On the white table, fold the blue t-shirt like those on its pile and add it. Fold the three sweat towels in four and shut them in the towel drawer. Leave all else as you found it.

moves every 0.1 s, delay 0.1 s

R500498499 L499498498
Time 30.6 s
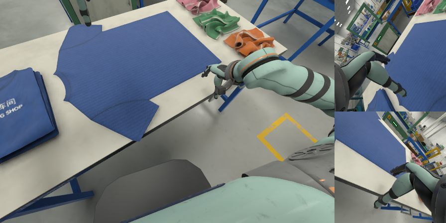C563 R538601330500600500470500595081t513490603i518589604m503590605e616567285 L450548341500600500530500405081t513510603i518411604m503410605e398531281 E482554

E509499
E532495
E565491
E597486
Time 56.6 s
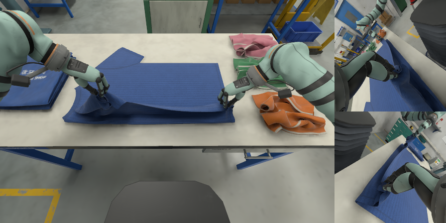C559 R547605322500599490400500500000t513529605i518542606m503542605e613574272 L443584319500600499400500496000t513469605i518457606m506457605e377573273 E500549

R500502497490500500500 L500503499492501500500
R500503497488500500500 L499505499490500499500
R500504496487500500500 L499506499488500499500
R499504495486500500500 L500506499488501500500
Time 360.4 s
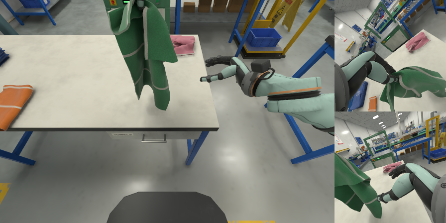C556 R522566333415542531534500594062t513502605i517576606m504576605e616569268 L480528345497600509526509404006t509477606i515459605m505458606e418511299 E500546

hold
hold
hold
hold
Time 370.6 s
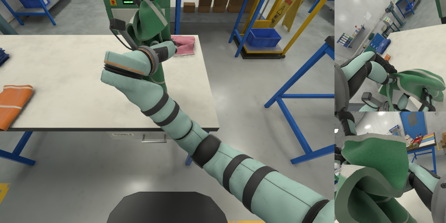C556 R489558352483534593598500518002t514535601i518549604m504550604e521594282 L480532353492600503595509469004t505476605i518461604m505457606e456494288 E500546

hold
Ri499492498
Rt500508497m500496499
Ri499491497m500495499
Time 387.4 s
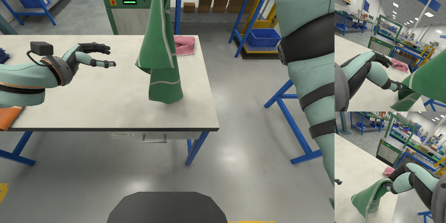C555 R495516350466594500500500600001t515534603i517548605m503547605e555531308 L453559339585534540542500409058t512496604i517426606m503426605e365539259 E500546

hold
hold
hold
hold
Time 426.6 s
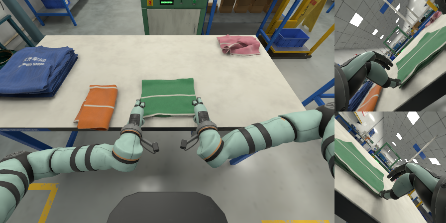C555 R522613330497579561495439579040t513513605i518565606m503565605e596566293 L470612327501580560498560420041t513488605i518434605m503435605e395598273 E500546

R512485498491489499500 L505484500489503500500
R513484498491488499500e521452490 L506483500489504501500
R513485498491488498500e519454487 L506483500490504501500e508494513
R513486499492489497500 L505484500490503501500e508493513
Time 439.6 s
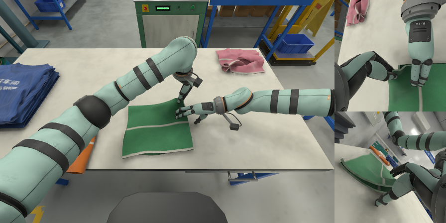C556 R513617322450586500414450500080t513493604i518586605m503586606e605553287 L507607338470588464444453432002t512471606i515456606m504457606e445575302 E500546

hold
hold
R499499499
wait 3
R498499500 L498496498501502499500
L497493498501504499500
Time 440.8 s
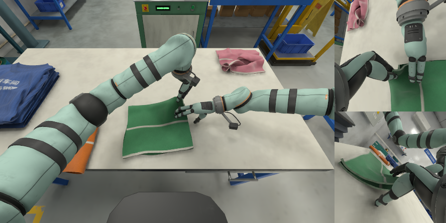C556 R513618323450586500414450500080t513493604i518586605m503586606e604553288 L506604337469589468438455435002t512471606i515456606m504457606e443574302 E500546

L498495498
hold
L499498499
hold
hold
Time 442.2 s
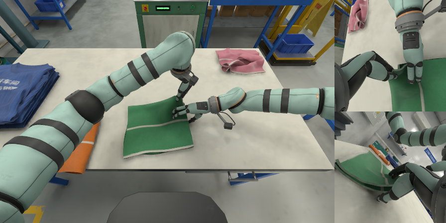C556 R509619324450586500414450500061t513503605i518576606m503576606e602555290 L506603337469590469437456436002t512471606i515456606m504457606e441572303 E500546

R493500498t501519499i500488500m500493499
R492499497t500509499i500493499
R492499496i500496499m500495500
R493498497t499500500i500497499m500494500
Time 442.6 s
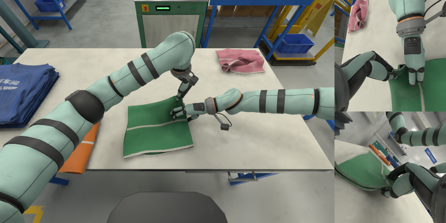C556 R506619323450586500414450500036t513519604i518565605m503569605e600556291 L506603337469590469437456436002t512471606i515456606m504457606e441572303 E500546

R495498497t500499500i500499500m500496500
hold
Rm500499500
Rt500499500
Rt500500501i500499500m500498500
R500499497500500499500t500506500i500495500m500497500
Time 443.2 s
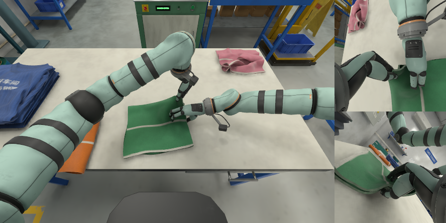C556 R505619322450586500414450500034t513518604i518564605m503565605e600556291 L506603337469590469437456436002t512471606i515456606m504457606e441572303 E500546

R501500494t501513498i500491499m500495500
R503501492t501517496i500489498m500493499
R504502492t501514496i500490498m500493499
R504501492t501508498m500494499
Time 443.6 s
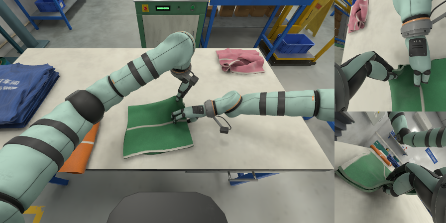C556 R506620320450587500413450500013t514530602i518554604m503559604e601556290 L506603337469590469437456436002t512471606i515456606m504457606e441572303 E500546

R503500492t500500501i500499500m500497500
R502500492t500496502i500501501
R501499492t500495502
R501499492i500501501m500499501
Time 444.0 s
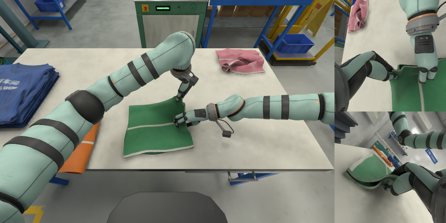C556 R507621317450587500413450500009t513532602i518552604m503555604e603557289 L506603337469590468437456436002t513471606i515456606m504457606e441572303 E500546

R501499491t500497501
R500498491t500497501i500501501
R500498492
R501499492
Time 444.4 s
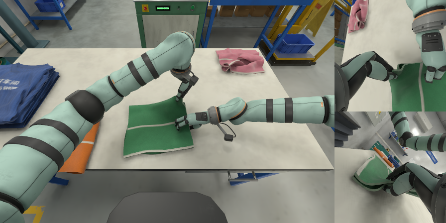C556 R508621313450587500413450500013t513528604i518553605m503555605e605557287 L506603337469590469437456436002t513471606i515456606m504457606e441572303 E500546

R501499492
R500498491
R500498491
R500499492
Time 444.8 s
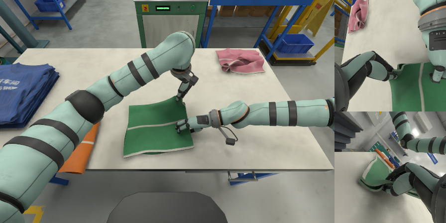C556 R509621310450587500413450500014t513527604i518553605m503555605e606557286 L506603337469590469437456436002t513471606i515456606m504457606e441572303 E500546

R500499492t500499501
R500498492
R500498491
R500499491m500499500
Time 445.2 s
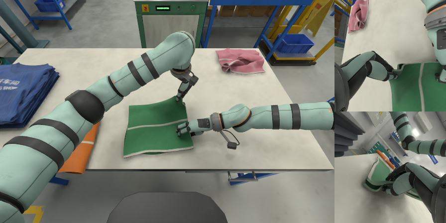C556 R509621307450587500413450500015t513526605i518553605m503555605e607557284 L506603337469590468437456436002t513471606i515456606m504457606e441572303 E500546

R500499492t500501500i500499500
hold
Rm500499500
hold
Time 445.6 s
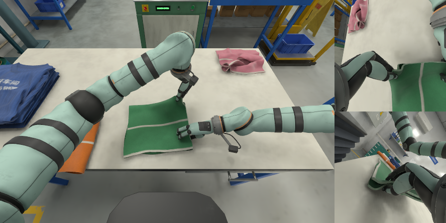C555 R509621304450587500413450500014t513527605i518553605m503553605e608557283 L506603337469590469437456436002t513471606i515456606m504457606e441572303 E500546

Rm500499500
hold
Rt500505498i500497499m500498499
Rt501511497i500493498m500496499
Rt501516494i500490496m500495498
hold
Rt501511496i499492498m500496499
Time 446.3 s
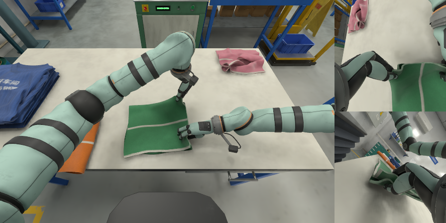C556 R509621305450587500413450500004t513533603i518549604m503550604e608557283 L506603337469590469437456436002t513471606i515456606m504457606e441572303 E500546

hold
hold
Rt501512496i500491497m500496499
hold
hold
Rt501513495m501496498
Ri499491497
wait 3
Re500503499
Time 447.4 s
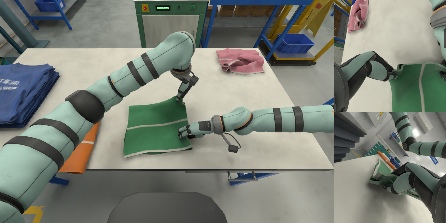C556 R509621305450587500413450500003t513533603i518548605m504549604e608557283 L506603337469590469437456436002t513471606i515456606m504457606e441572303 E500546

R499498498500499500500e502510495
Re504517491
Re505521489
Re504523487
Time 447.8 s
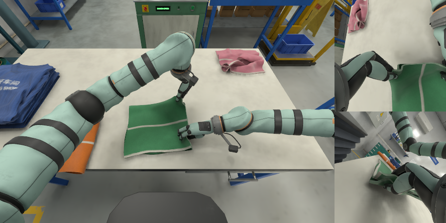C555 R509621304450587499413450499003t513533603i518548605m504549604e610561281 L506603337469590468437456436002t513471606i515456606m504457606e441572303 E500546

Re503526485
Re502529483
Re500533481
Re497537479
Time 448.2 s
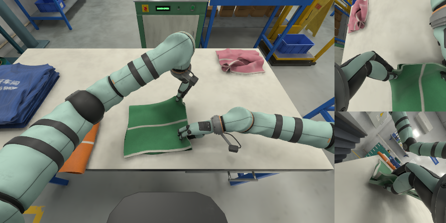C555 R509621304450587499413450499003t513533603i518548605m504549604e611571274 L506603337469590468437456436002t513471606i515456606m504457606e441572303 E500546

Re493540477
Re488543475
Re482544474
R499497499500501499500e484532482 L498498499501501499500
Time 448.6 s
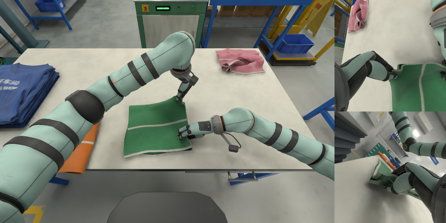C555 R509621304450587499413450499003t513533603i518548605m504549604e609589264 L506603337469590469437456436002t513471606i515456606m504457606e441572303 E500546

R498493499500501497500e493511497 L498498500501503499500
R497489499501500494500e499495510 L497498500502505498500
R496484499501500492500 L495497501502507498500
R493481498500500490500 L493497501502508497500
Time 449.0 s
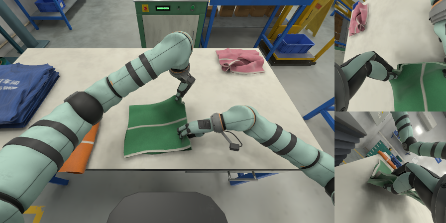C555 R509618304456590500410456500003t513533603i518548605m504549604e605595261 L505603338470591472432459439002t513471606i515456606m504457606e440573303 E500546

R491480498500499489500 L492496500503510496500
R490481498500499489500 L491496500503511496500
R490482498500500489500 L490497500503511496500
R489484498500500489500m500496499 L489497499503511494500
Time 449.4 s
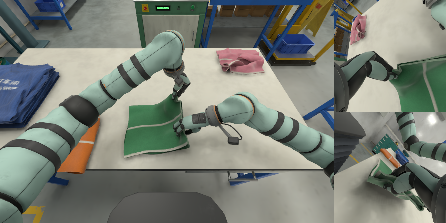C555 R506610304471596500404471500003t513533604i518548605m504549604e604588271 L502602339471594481421465449001t513470606i515456606m504457606e436576302 E500546

R487485498500500489500 L488495499503512493500
R485485498500500489500 L487495499503513492500
R483486497500500490500i499491496 L486495499503514491500
R481487497500500490500t501514494m500495498 L484496499502514492500
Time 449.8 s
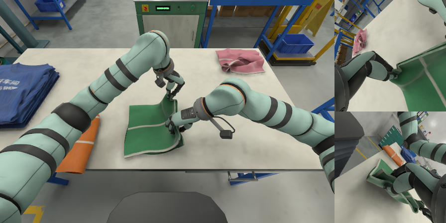C555 R501604304488599500401488500003t513532604i518548605m504548605e598581283 L497601339479597490410477464001t513470606i515456606m504457606e430580300 E500546

R481488497500500490500 L483496499502513492500
R481491497500499490500i500491497 L483496499503513492500
R480493498500499490500m500496498 L483497499503514492500e491512491
R480495498500500490500 L483498499502513491500
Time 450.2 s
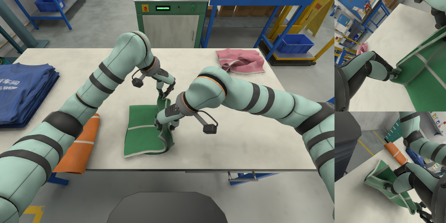C556 R493601303504600500400504499003t512532604i517547604m504548605e587574295 L490599339491600498402490483001t514470606i515456606m504457606e423585297 E500546

R480498497500500490500 L482499499500512490500
R480500497501500489500 L481501499499511489500
R479502497500500489500 L480503500499511489500
R479503497500500490500 L479503499499511489500
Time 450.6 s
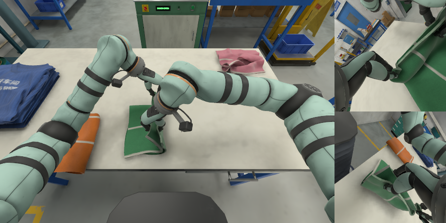C555 R485601303520598500402520500003t512532604i518547605m504548604e572567303 L483600339507600498400507501001t515470606i515456606m504457606e418590292 E500546

R479504496500499490500 L479504499499511489500
R479505497500499490500 L480505499499511489500
R480505497500500490500 L481506499499511489500
R482506497500500490500 L483507499499510490500
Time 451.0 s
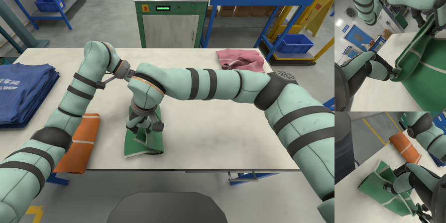C555 R476603302536593500407536499003t512532604i518547604m504548604e556561307 L474603339523597495405524518001t515470606i514456606m504457606e413593288 E500546

R483507497501500492500 L484508499498508492500
R484508497501500494500 L485508499498507494500
R485510497500500495500 L486509499498506495500
R486512497500499495500 L487511499498505495500
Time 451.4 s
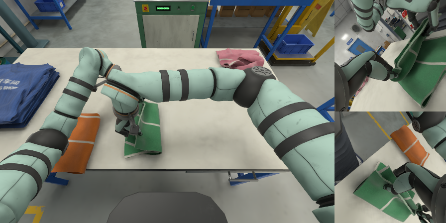C555 R469607302548588500412548500003t512532604i518546604m504547604e543558307 L467607338534593489411536529000t515470606i514456606m504457606e411594287 E500546

R487514497500499495500 L487513499498505495500
R488514497500500496500 L488513498498506495500
R489513497500500496500 L490512498498505496500
R491511498500500497500 L493510499499504497500
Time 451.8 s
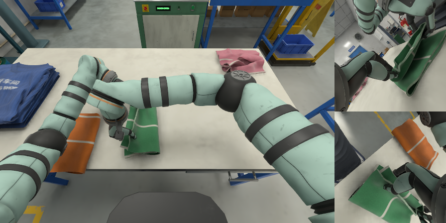C555 R463613301555583500417555500003t512532604i518546604m504547604e533558305 L462613338541590483417544535000t515470606i514456606m504457606e410594286 E500546

R494509498500499498500 L495508499499503498500
R497506498 L497504498500502499500
R500502499500500500500
R501499499 L501499499500500500500
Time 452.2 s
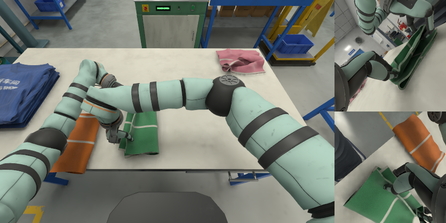C555 R461617301558582500418558499003t512532604i518546604m504547604e527560303 L459616338543588480420547537000t515470606i514456606m504458606e410593287 E500546

hold
hold
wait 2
R503498499
hold
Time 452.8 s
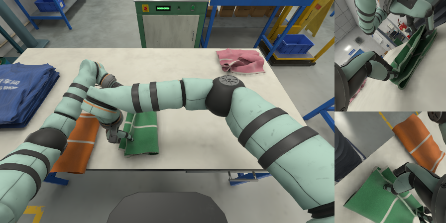C555 R461617301558582500418558500003t512532604i518546604m504547604e527560303 L459616338543588480420547537000t515470606i514456606m504458606e410593287 E500546

hold
hold
R503497500t502512496i500495498m500499500 L501498497t499481493i502512495m499505497
R505496500t501500499i500504500m500506501 L501499496t498495497i503500499m499494499
R505496500t500487501i500515501m500513501 L502498496t498511499i503483501m499485500
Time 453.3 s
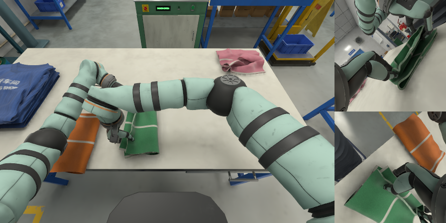C555 R462617301558582500418558500003t512532604i518546604m504547604e528560303 L459616337543588480420547537000t515469606i515455606m504457606e410593287 E500546

R504497500t500482501i500518501m500513501 L504497497t497518499i502482500m500481500
R504497499t500482501i500516501m500514501 L504498498t497520499i501483499m501485500
R504497499t500490500i500508500m500508500 L504498498t499512499i500490498m500489499
R504497499i500502500 L504497497t500504500i500495499m500494500e505502501
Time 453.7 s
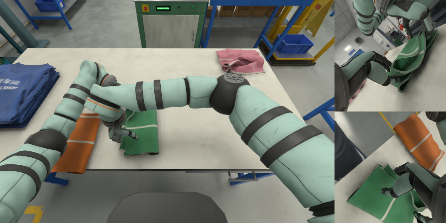C555 R463616301558582500418558500032t512517605i518563606m504561605e529559304 L460616337543588480420547537031t513483605i518439606m503440606e410594286 E500546

R504498499 L504497497i500498500m500497500
R504498499 L503497498
R504497499 L503497498
R504497499 L504497498
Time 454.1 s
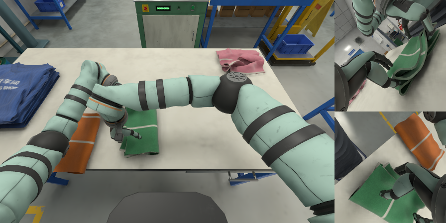C555 R464615301558582500418558500040t512513605i518565606m504565605e531559304 L462615336543588480420547537040t513487605i518434605m504435605e411595286 E500546

L504497498
R499498499 L500497498
R495498499 L497497499
R493498499 L494498500
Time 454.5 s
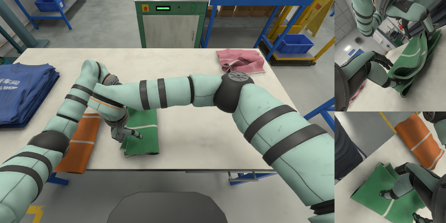C556 R465615301558582500418558500040t512513605i518565606m504566605e531559304 L462615336543588480420547537040t513487605i518434605m504435605e411595285 E500546

R493499499 L493498500
R493499499 L493498501
R493499499 L494498501
R493498498 L494498500
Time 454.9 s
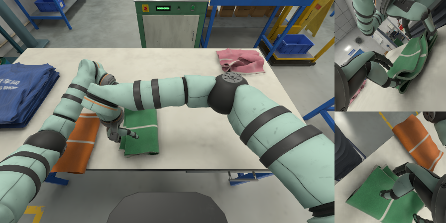C555 R461615301558581500419558500040t512513605i518565606m504566605e528559303 L459615336543588480420547537040t513487605i518434605m504435605e410594286 E500546

R493498498 L493499500
R492499499 L493499501
R492499499 L493498501
R493498500 L493498500
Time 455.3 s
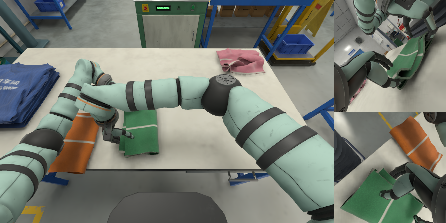C555 R458615301558581500419558499040t512513605i518565606m504566605e524558302 L456615337543588480420547537040t513487605i518434605m504435605e408593286 E500546

R493498499 L494498500
Re495497498 L497498500
R500499499
hold
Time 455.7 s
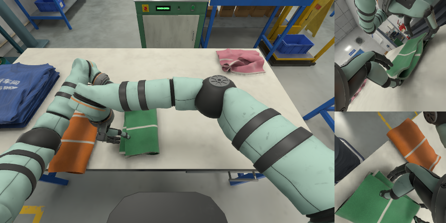C555 R455615301558581500419558500040t512513605i518565606m504566605e521558300 L453615338543588480420547537040t513487605i518434605m504435605e407592286 E500546

hold
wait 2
L502498499
L503498499
hold
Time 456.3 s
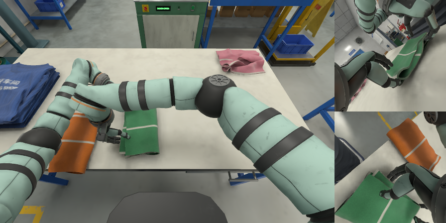C555 R455615301558582500418558500040t512513605i518565606m504566605e521557300 L453615338543588480420547537040t513487605i518434605m504435605e407592286 E500546

hold
hold
R500492499t500496500i500504500m500504500 L493497501t500504500i500496500m500495500
R499485499t500492500i500508500m500507500 L486494502t500507500i500493500m500492500
R502479500500500502500t500493500m500507500 L488488501501496502500m500493500
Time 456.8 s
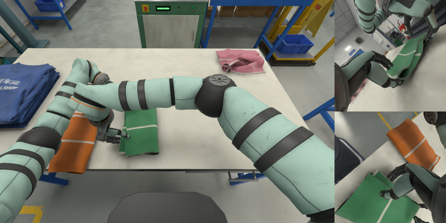C555 R454614301558582500418558500041t512513605i518566606m504566605e521557300 L452615338543588480420547537041t513488605i518434605m504434605e407591287 E500546

R507474500500501504500 L493481498501491504500
R514470502500502506500 L496473497501488504500
R520469503500502507500 L498468496502486505500e487502490
R522474504500502506500 L500470496502486505500e490503491
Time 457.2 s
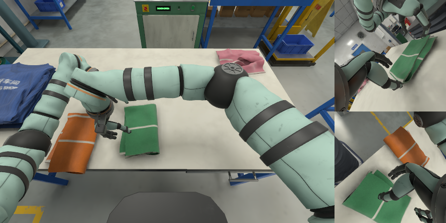C555 R457604302553585500415553501054t512506605i518573606m504573605e527552304 L448607339541590486414543528054t513494605i518428605m504427605e401590284 E500546

R522479504500501504500 L501476496500486504500
R520482504499501503500 L502481496499485504500
R519485505499501502500 L502483496499485503500
R519487505500500502500 L502486496499485503500
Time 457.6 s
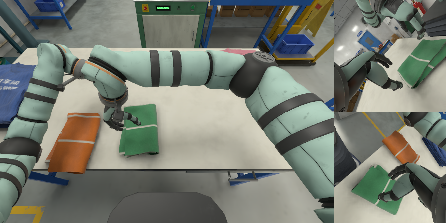C555 R466594304546589499411546503055t512506605i518573606m504573605e539549307 L447596338535593496407536508054t513494605i518427605m504427605e395592279 E500546

R519488505500500502500 L502487496499485503500
R519489505500500502500 L503487496499485504500
R519489505500500502500 L503488495499485504500
R519490506500500502500 L503489495499485503500e497503495
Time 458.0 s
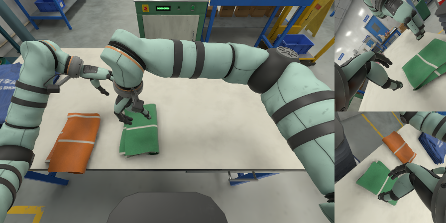C555 R474589307542591499410543503055t512506605i518573606m504573605e549547309 L448591337530595502406530485054t513494605i518427605m504427605e392592275 E500546

R519491506500500502500 L503490495499485503500
R519491506500500502500 L504491495499485503500
R519491505500500502500 L504491495499485504500
R520491505500500502500 L504492495499485504500
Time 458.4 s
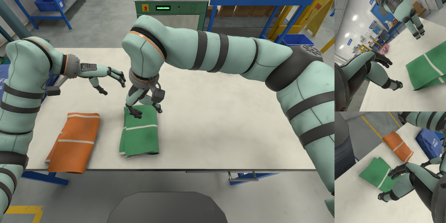C556 R482585310539592499408539503055t512506605i518573606m504573605e558546309 L449587335524597507411525462054t513494605i518427605m504427605e389592273 E500546

R520491506500500502500 L504492495500485503500
R520491506500500502500 L505493495499485503500
R521491506500500503500 L504493496499485503500e498494503
R521491505500500503500 L504493496498485503500e499493504
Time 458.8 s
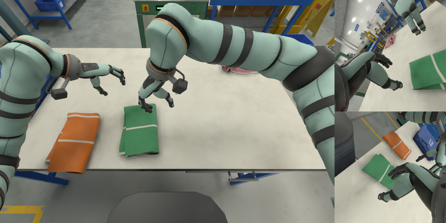C556 R490582313536593499407536503055t512506605i518573606m504573605e567546307 L450584333516598511421519442054t513494605i518427605m504427605e386589272 E500546

R521491505500501502500 L504493495497485502500e498491505
R522490505500501502500 L504494495497485502500
R522490505500501503500 L504495495497485501500
R521491505500501503500 L504494495497485501500
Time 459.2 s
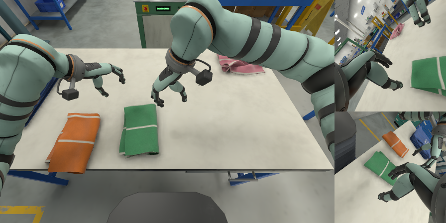C555 R499579315531595499405531504055t512506605i518573606m504573605e577546305 L451582332510599510437514424054t513494605i518427605m504427605e385585274 E500546

R521491505500501503500 L504494495497485501500
R522490506500501503500 L504494496497485501500
R523491505500501503500 L505495495497485502500
R523491505500501502500 L505495494497485502500
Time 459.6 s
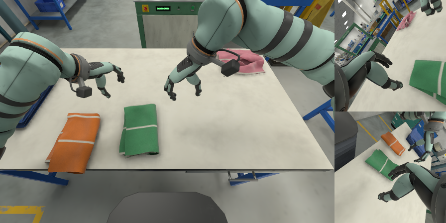C555 R508575318526596498404526505055t512506605i518573606m504573605e587546301 L452581330506600507456510411054t513494605i518427605m504427605e383578278 E500546

R523491505500501502500 L505495495497485501500e504483514
R522491505500501503500 L505496495497485501500e506483514
R522491505500501503500 L505496495497485501500e506480514
R521492505501501502500 L504496495498486501500
